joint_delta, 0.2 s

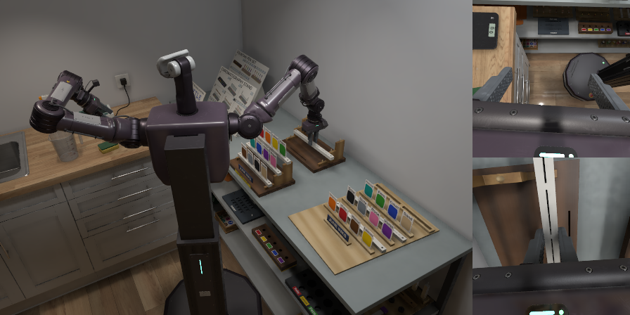R joints -31 134 -20 94 -29 33 92, 405 -552 116, -1 0 -100, -44 90 0, 19. L joints 43 131 -36 118 -54 65 50, 334 379 360, 22 -60 -77, -94 -35 0, 110. Torso joints 781. Base. Camera -1214 -172 1162, 82 0 -57, -3 -100 -5

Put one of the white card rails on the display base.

R413510591439490514527481 L501501500500500501500500 B500500500
